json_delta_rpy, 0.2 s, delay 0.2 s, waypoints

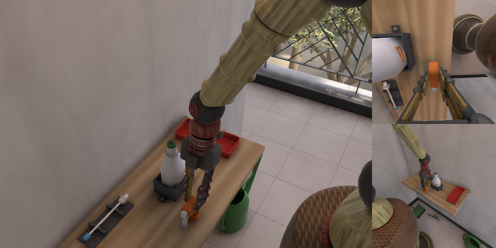R 431 -101 935, 8 20 -98, -94 35 0, 26. Base. Camera 316 489 1715, 17 -74 -65, -98 -20 -2

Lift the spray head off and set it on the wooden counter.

{"arm": {"position": {"x": 0.4, "y": -0.3, "z": 0.1}, "grip": 0.32}, "base": {"forward": -0.1, "left": 0.6, "turn_left": 0.0}}
